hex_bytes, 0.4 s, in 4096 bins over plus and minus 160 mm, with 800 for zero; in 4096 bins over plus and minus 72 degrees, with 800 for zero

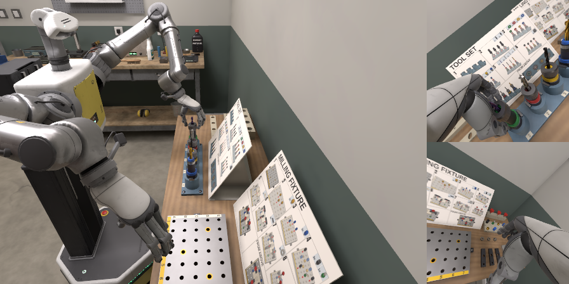R -143 440 323, 0 100 0, 86 0 -51, 104, tips 9 -10 133, 25 112 135, 7 113 135, -11 113 131. L -99 577 1033, -1 100 -1, -98 -1 18, 47, tips 13 -19 134, 25 -82 135, 6 -82 135, -12 -79 131. Base. Camera 735, 0 55 84, 100 0 0

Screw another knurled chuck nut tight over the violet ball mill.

7F88078068008008000008008008008008008008008008008008008008077F68057FF7FF2B588B8008008007F4801800800800800800800800800800800
